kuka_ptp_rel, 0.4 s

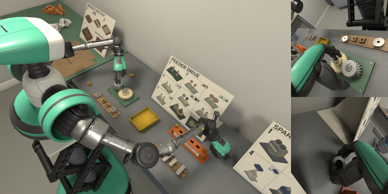R joints 43 50 -32 59 21 -74 74, 537 -591 15, 0 0 -100, 28 -96 0, 47, tips 15 12 124, 24 74 125, 6 74 124, -10 41 63, -21 39 57. L joints 59 39 -56 90 102 -95 -81, 422 115 110, -1 -1 -100, 61 79 -1, 69, tips 15 -5 124, 24 -88 126, 6 -88 126, -10 -40 63, -22 -39 59. Torso joints 320. Base. Camera -30 -687 938, 43 51 -75, 76 -65 0

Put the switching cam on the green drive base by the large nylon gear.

R: PTP_REL {A1 0.63, A2 2.09, A3 1.31, A4 4.10, A5 1.17, A6 -4.03, A7 -1.10}
R: GRIP(31.9)
R: SET_thumb({thumb_x -0.7, thumb_y 2.7, thumb_z -1.0})
R: SET_index({index_x 0.1, index_y -3.6, index_z -0.5})
R: SET_middle({middle_x -0.2, middle_y -2.7, middle_z -0.8})
R: SET_ring({ring_x 0.1, ring_y -0.1, ring_z -2.9})
R: SET_little({little_x -0.4, little_y 0.3, little_z -2.5})
L: PTP_REL {A1 1.03, A2 0.04, A3 1.54, A4 -11.76, A5 -4.06, A6 11.88, A7 10.52}
L: SET_ring({ring_x 0.0, ring_y 0.0, ring_z 1.4})
